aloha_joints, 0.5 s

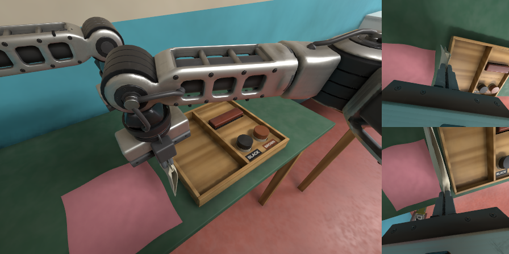R joints 92 2 -88 105 -95 98 70, 338 54 174, 15 -8 -99, 52 -84 15, 3. L joints 98 40 -97 100 91 -79 -88, 484 144 173, 15 -7 -99, 52 -84 14, 3. Torso joints 423. Base. Camera 122 0 480, 72 0 -69, 1 -100 0
[1.719, 0.694, -1.691, 1.740, 1.587, -1.387, -1.537, 0.03, 1.613, 0.042, -1.529, 1.824, -1.650, 1.710, 1.217, 0.03, 0.423, 0.000, 0.000, 0.000]

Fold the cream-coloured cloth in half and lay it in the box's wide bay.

[1.656, 0.607, -1.708, 1.650, 1.537, -1.336, -1.511, 0.05, 1.566, 0.129, -1.587, 1.849, -1.721, 1.655, 1.144, 0.00, 0.423, 0.000, 0.000, 0.000]
